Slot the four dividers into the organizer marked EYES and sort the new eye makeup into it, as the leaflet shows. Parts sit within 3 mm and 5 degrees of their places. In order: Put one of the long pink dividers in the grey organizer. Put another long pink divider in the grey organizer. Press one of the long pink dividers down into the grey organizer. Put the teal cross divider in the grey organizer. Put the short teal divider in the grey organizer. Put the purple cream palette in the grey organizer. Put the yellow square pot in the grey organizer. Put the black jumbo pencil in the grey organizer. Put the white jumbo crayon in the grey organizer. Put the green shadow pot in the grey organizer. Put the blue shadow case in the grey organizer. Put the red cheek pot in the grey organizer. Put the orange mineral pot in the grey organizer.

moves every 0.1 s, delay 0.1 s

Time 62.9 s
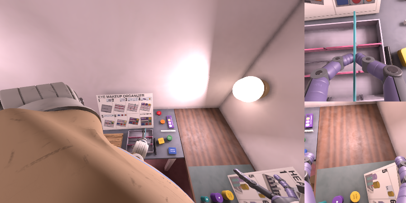C548 R605622263510564576599500487126t500426646i500574647e603581154 L488680323499583556600500501000t500506645i500492646e438609269 E542548

hold
hold
hold
hold
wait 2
L498499500
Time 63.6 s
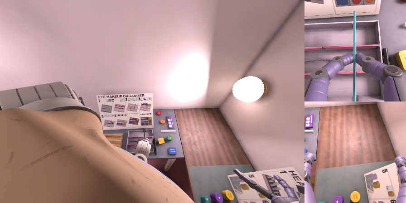C548 R605622263510564576599500487126t500426646i500574647e603581154 L489680323499583556600500502000t500506645i500492646e439609270 E542548

hold
L498500500
hold
hold
L499502501499499502500
L499505501498498504500
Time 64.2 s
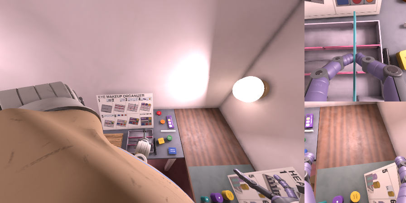C548 R605622263510564576599500487126t500426646i500574647e603581154 L489680323499583556600500502000t500506645i500492646e439609270 E542548

L500506501497497504500
L500505501496497503500
L499505500
L499505500
L499504500
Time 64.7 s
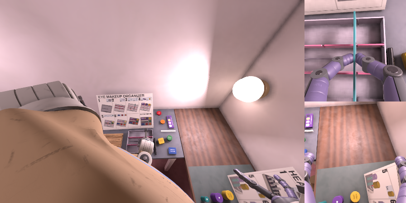C548 R605622263510564576599500487126t500426646i500574647e603581153 L489683323492585552600506506000t500506645i500492646e444610270 E542548

L499502501
L499501501
L499500502
L499501502
L499502501
